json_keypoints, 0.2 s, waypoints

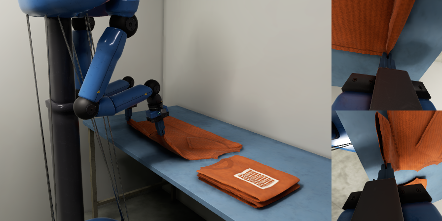R 271 -209 925, 23 0 -97, 97 0 23, 3. L 369 295 850, -1 0 -100, -100 1 1, 3. Base. Camera -573 -1451 1435, 55 79 -26, 82 -57 1
{"right": {"points": [242.7, -208.8, 1041.7, 259.4, -209.1, 922.3, 282.1, -209.1, 927.8]}, "left": {"points": [369.9, 294.9, 970.1, 356.9, 295.0, 850.2, 380.4, 294.8, 849.9]}, "base": [0.0, 0.0, 0.000]}

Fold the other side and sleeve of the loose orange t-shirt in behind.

{"right": {"points": [259.7, -209.4, 1055.7, 280.0, -209.3, 936.9, 301.1, -209.4, 942.5]}, "left": {"points": [377.9, 295.2, 974.8, 364.2, 295.1, 855.1, 386.4, 295.0, 854.6]}, "base": [-0.2, 0.0, 0.000]}
